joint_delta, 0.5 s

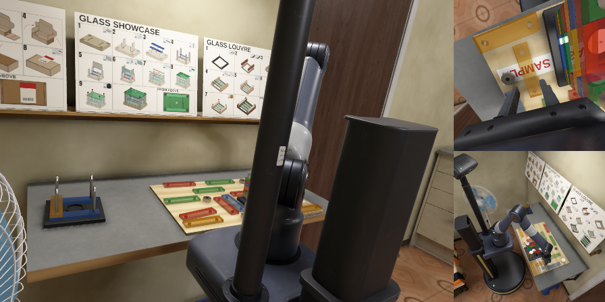R joints 50 43 88 1 49 -47, 362 -352 50, 1 0 -100, 5 100 0, 44. Torso joints 527. Base. Camera -428 488 463, 80 -54 -26, -52 -84 14

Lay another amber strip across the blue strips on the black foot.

R511495530500476489495 B500500500
